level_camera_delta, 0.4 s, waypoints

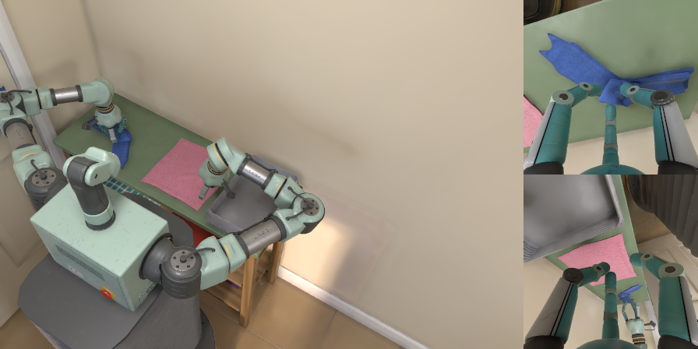R -86 1222 885, -20 95 24, -97 -17 -15, 24, tips 0 -10 147, 34 20 147, -9 5 146. L -462 1322 1175, -1 100 10, -97 -3 25, 32, tips 0 24 147, 21 -12 147, -21 -12 147. Base. Camera 1388, 6 79 61, 100 -7 0

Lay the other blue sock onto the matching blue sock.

R500500500500500500499t500500500i500500500m500500500 L521515405489524500501i499500501m500500500 B500500500
